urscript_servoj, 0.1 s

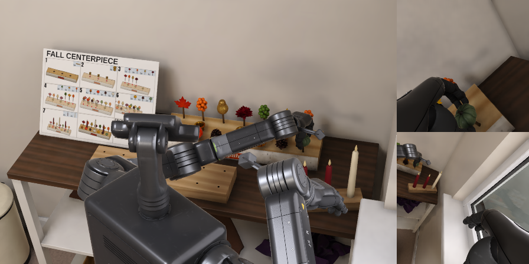R joints 46 127 23 131 136 -85 45, 188 -263 459, 0 0 -100, 100 0 0, 96, tips 15 -12 123, 21 106 124, 4 106 125, -13 107 122, -28 104 102. L joints 62 11 -46 62 5 -72 54, 712 154 109, 23 8 -97, -92 -32 -24, 37, tips 15 -20 124, 23 -71 125, 6 -72 126, -10 -43 56, -22 -42 51. Torso joints 288. Base. Camera -560 -802 1446, 51 58 -63, 72 -69 -6
servoj([0.7973, 2.2155, 0.3983, 2.2863, 2.3772, -1.4851, 0.7807]) # right
rq_move(0) # right
set_thumb([0.015, -0.012, 0.123]) # right
set_index([0.021, 0.106, 0.124]) # right
set_middle([0.004, 0.106, 0.125]) # right
set_ring([-0.013, 0.107, 0.122]) # right
set_little([-0.028, 0.104, 0.102]) # right
servoj([1.0874, 0.1921, -0.8077, 1.0779, 0.0803, -1.2506, 0.9495]) # left
rq_move(158) # left
set_thumb([0.015, -0.020, 0.124]) # left
set_index([0.023, -0.071, 0.125]) # left
set_middle([0.006, -0.072, 0.126]) # left
set_ring([-0.010, -0.043, 0.056]) # left
set_little([-0.022, -0.042, 0.051]) # left
set_torso([0.288])
set_base([0.000, 0.000, 0.0000])

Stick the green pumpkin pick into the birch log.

servoj([1.0785, 0.1919, -0.8097, 1.0756, 0.0737, -1.2409, 0.9552]) # left
rq_move(198) # left
set_thumb([0.016, -0.031, 0.122]) # left
set_index([0.023, -0.066, 0.124]) # left
set_middle([0.006, -0.067, 0.124]) # left
set_ring([-0.010, -0.042, 0.056]) # left
set_little([-0.021, -0.042, 0.051]) # left
set_base([0.000, 0.000, 0.0001])
